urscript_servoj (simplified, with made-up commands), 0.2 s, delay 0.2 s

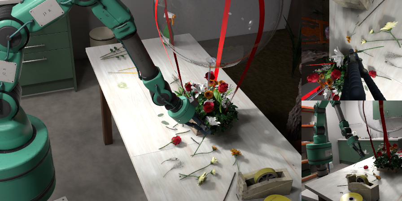R joints 21 17 35 103 0 -18 32, 765 -285 175, 64 -25 -73, -67 -65 -36, 9. Torso joints 147. Camera -157 -1316 1279, 43 70 -57, 85 -52 1
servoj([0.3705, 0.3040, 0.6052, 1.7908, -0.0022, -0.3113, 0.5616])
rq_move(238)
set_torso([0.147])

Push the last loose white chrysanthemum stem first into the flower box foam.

servoj([0.3314, 0.1861, 0.6958, 1.8998, -0.0012, -0.6695, 0.7235])
rq_move(240)
